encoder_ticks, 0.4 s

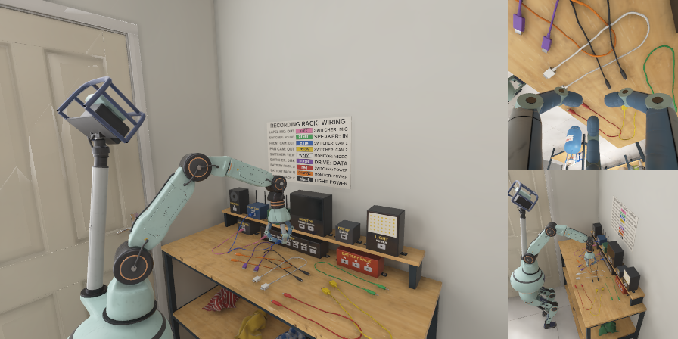R joints 21 24 81 -5 66 48, 487 -228 151, -5 -13 -99, 38 -92 10, 34, tips 0 -25 133, 22 13 132, -22 13 133. Torso joints 233. Base. Camera -336 -857 628, 72 67 -15, 68 -73 -5
2292,2324,2970,1991,2796,2599,34,0,-25,133,22,13,132,-22,13,133,233,0,0,2048

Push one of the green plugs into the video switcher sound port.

2302,2332,2961,1990,2798,2605,34,0,-25,133,22,13,133,-22,13,133,233,0,0,2048
